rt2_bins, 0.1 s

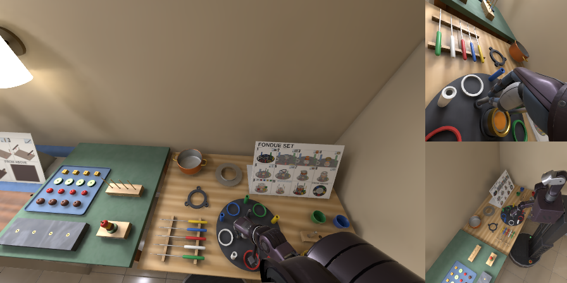R 250 -181 87, 0 0 -100, 91 41 1, 0, tips 11 31 104, 20 40 104, 6 49 106, -9 36 47, -18 35 43. Base. Head -17 47. Camera 125 -26 824, 65 -20 -73, -29 -96 0

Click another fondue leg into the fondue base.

0 128 128 128 128 128 128 255 128 128 128 128 128 128 128 128 128 128 128 128 128 128 128 128 128 128 128 128
